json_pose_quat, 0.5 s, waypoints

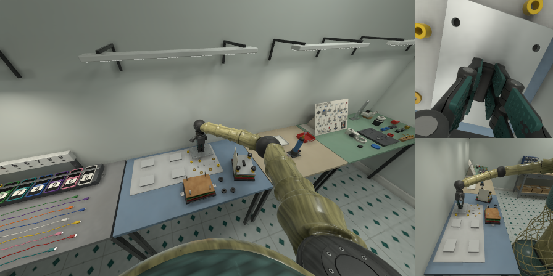R 916 -235 46, 0 0 -100, 100 -3 0, 16. Base. Camera 131 -28 830, 73 -25 -64, -32 -95 0
{"arm": {"position": [0.916, -0.235, 0.046], "rotation": [0.000, -0.716, -0.698, 0.001], "gripper": 0.016}, "base": [0.000, 0.000, 0.000]}

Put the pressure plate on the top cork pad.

{"arm": {"position": [0.869, -0.219, 0.086], "rotation": [-0.001, -0.716, -0.698, 0.000], "gripper": 0.000}, "base": [0.000, 0.000, 0.001]}
